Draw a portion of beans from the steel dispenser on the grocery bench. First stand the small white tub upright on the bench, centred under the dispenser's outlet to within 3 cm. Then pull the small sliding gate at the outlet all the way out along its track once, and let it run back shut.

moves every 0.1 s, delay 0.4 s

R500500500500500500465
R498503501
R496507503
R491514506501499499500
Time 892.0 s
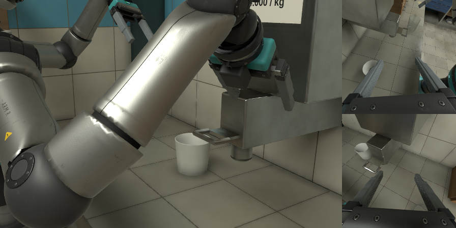C516 R541536394540564565583505444080e473546336 L485522493545566440435478427080e417536539

R486523510502498499500
R482531515502497499500
R479538519502497498500
R478541522503497498500
R479541524503497499500
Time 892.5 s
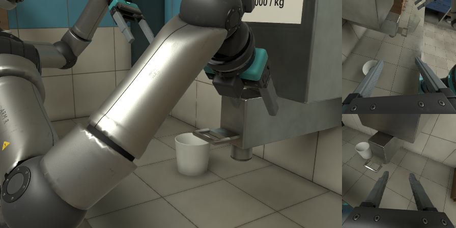C516 R538540396540563566583504445047e472549336 L485522493545566440435478427080e417536539

R481541527503497499500
R483540530503498499500
R485537533503498499500
R487536536503499499500
R488533539503500499500
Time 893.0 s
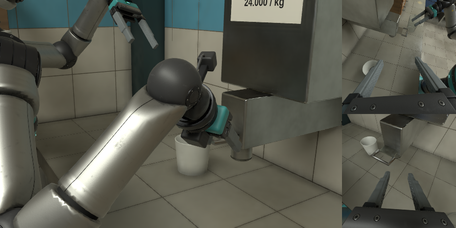C516 R527561407538559571586504450045e459568341 L485522493545566440435478427080e417536539

R489530541503500499500
R491526543503500499500
R493524546502501499500
R494520548502501499500
R496517550502501500500
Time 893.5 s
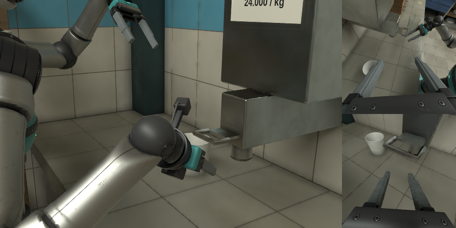C516 R519582429538553576587506452045e446583352 L485522493545566440435478427080e417536539

R498513551502502500500
R501508551502502500500
R504503551502502500500e509513548
R508499550e513509550
R511495547501501501500
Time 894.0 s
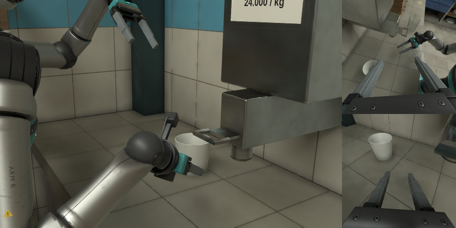C516 R516592456541549577586507450045e446593369 L485522493545566440435478427080e417536539

R514493540
R515493532
R514493524
R511495516
R507497510
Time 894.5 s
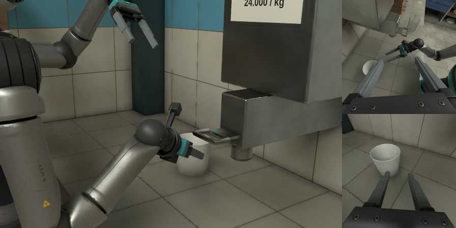C516 R520591480542547577585509448045e451597390 L485522493545566440435478427080e417536539

R504498505501500500500
hold
hold
R500500500
R502502503
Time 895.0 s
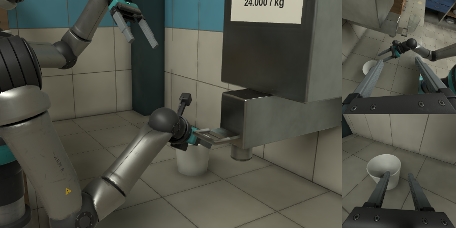C516 R525589490542547578585509448045e459595401 L485522493545566440435478427080e417536539

R505504508
R510506515
R513510521
R514511523
R513511520
R510509516
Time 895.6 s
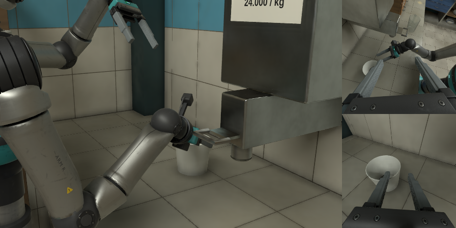C516 R527589492542547578585510448045e460595403 L485522493545566440435478427080e417536539

R507508513
R505506509
R503503505
R502501502
hold
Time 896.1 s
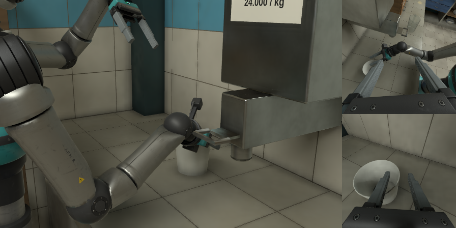C516 R534595504542547578585510449045e464591412 L485522493545566440435478427080e417536539

R500500500
hold
R499500500500500500460
R500500500500500500460
R500500500500500500460
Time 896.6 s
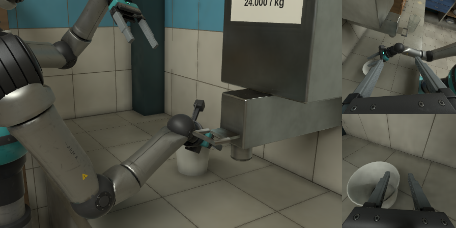C516 R535596506542547578585510449045e465591413 L485522493545566440435478427080e417536539

R500500500500500500466
hold
hold
hold
hold
R500500500
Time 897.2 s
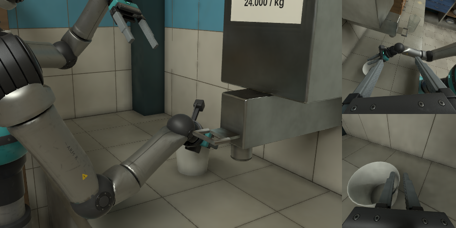C516 R535596506542547578585510449011e465591413 L485522493545566440435478427080e417536539

R500495500
R500491500
R501489500
R500491500
R500494500
hold
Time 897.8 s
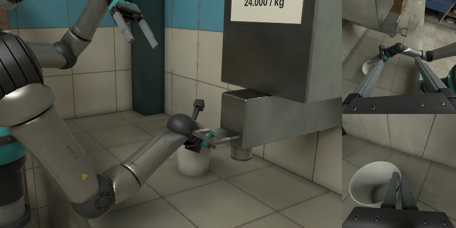C516 R535595506542547578585510449009e465591413 L485522493545566440435478427080e417536539

hold
hold
R497500496
R493500490500501501500
R487500480
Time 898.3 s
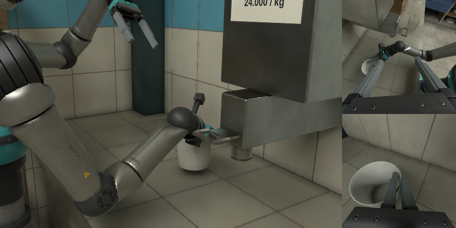C516 R535592506542547578585510449009e466590413 L485522493545566440435478427080e417536539

R481500470500502500500e479512479
R477500461e474513472
R476500455500502500500
R479500451
R483500449500501500500
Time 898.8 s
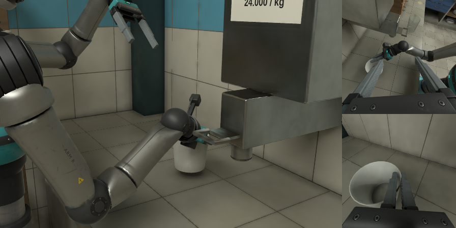C516 R530592497543547577584510447009e461594407 L486522493545566440435478427080e417536539

R487500447
R492500446
R498500445500500501500
R504500446
R512501447
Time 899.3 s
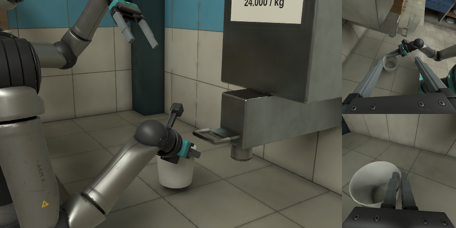C516 R519592470545547576583510445009e448597385 L485522493545566440435478427080e417536539

R520501449e499483465
R529501456501499500500e509485475
R536501465e520488484
R543501479500499499500e531491495
R545503491e537493504
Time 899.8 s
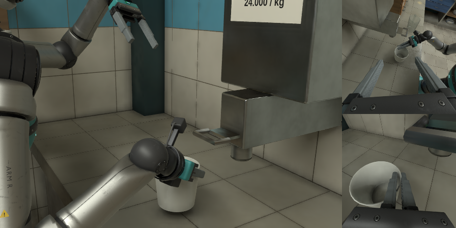C516 R524592442544547576583510445009e445589361 L485522493545566440435478427080e417536539

R542504502e536495511
R536504510499500500500e533496516
R530504514
R525504514500500500500
R518505512
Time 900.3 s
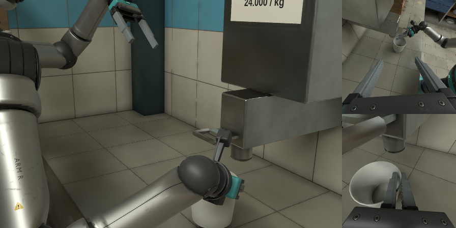C516 R543593432543547578585510448009e457585358 L485523493545566440435478427080e417536539

R512504510
R507504507
R504504504
hold
hold
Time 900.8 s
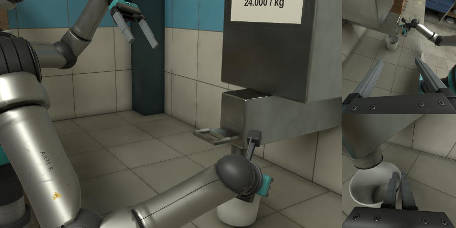C516 R557595439542547578585510448009e471583366 L485523493545566440435478427080e417536539

hold
R500500500500500500520
hold
hold
hold
hold
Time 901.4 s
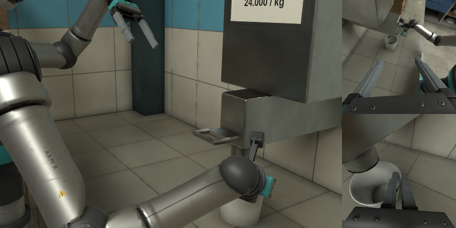C516 R559597441542547578585510448011e472583368 L485522493545566440435478427080e417536539

hold
R499499498
R497496494
R493492487
R488486479500499500500
R483481476498497497500
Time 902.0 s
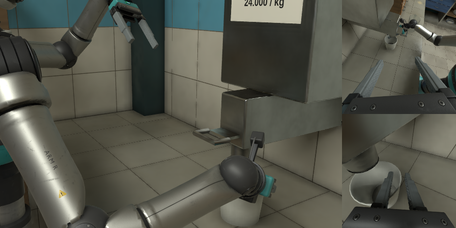C516 R559596441542547578585510448029e472583368 L485522493545566440435478427080e417536539

R480476477494493493500
R479473480492489491500e494488478
R480473482492488490500
R481474483492488489500
R481474483492488489500
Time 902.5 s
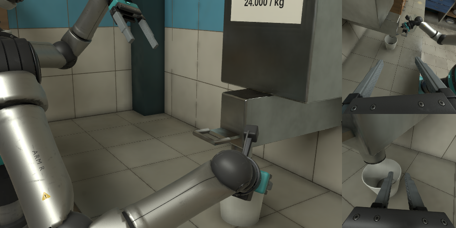C516 R553590431542547578587506450029e468581360 L485522493545566440435478427080e417536539

R481474484492487489500
R481475485492487489500
R481476486492488489500
R481477488493488489500
R482479491493487489500
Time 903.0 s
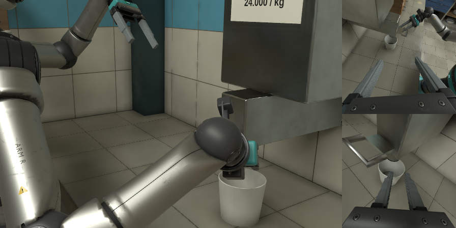C516 R541574420534552578594478474029e465573347 L485522493545566440435478427080e417536539

R484481493493487489500
R485484497493487490500
R485486501493487490500
R487489504494487489500
R488492507494487489500
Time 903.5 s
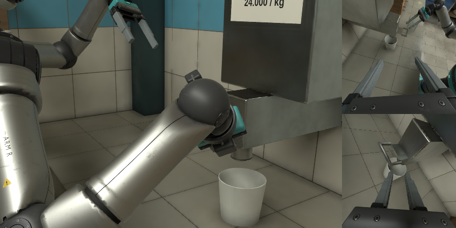C516 R532563414529556578591458497029e464568343 L485522493545566440435478427080e417536539

R490494510494488490500
R491497512495489491500
R493498511496490492500
R495500510497492494500
R496501508498494496500
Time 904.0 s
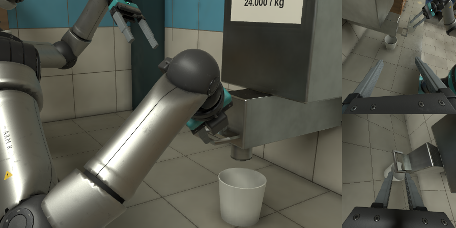C516 R524557415522561576578442524029e467564341 L485522493545566440435478427080e417536539

R498500505499497497500
R499500503
R500500501500499500500
hold
R500500500500500500500
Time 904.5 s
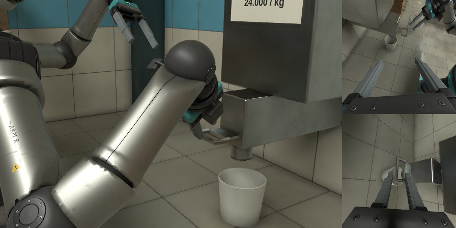C516 R521557420518563575565435539029e470561341 L485522493545566440435478427080e417536539

hold
hold
R500504503
R500508507
R501514513
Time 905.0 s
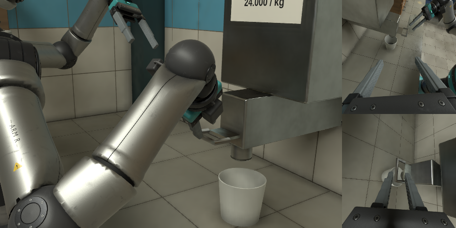C516 R521557421518563575565435540029e470561341 L485522493545566440435478427080e417536539

R501517517
R502516516
R502513513500500499500
R502509509
R501504505
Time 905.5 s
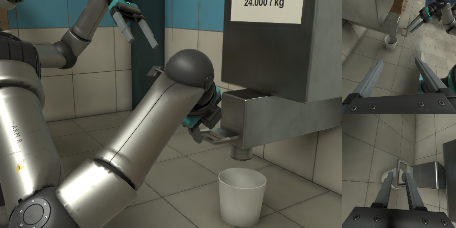C516 R521561425518563575565435539029e470562342 L485522493545566440435478427080e417536539

R501502502
hold
hold
hold
R500500500500500500471
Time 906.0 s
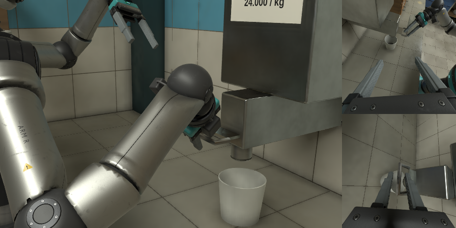C516 R522566431518563576564434539029e471563343 L485522493545566440435478427080e417536539

hold
hold
hold
hold
hold
R498500499
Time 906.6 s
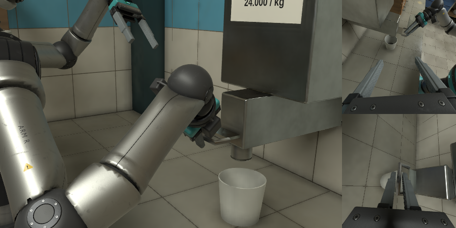C516 R522566431518563576564434539012e471563343 L485522493545566440435478427080e417536539

R496500498
R493500496
R490500494
R489500493
R489500493
R489499494
R489499494
